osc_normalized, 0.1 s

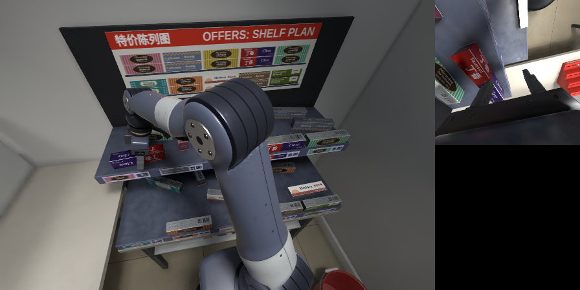R 456 335 367, -4 27 -96, -100 -7 2, 67. Base. Head -10 46. Camera 20 140 840, 69 -12 -72, -17 -99 0

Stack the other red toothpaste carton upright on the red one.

[0.114, 0.017, 0.033, 0.105, 0.002, 0.006, -0.22, 0.000, 0.000, 0.000, 0.000, 0.000]
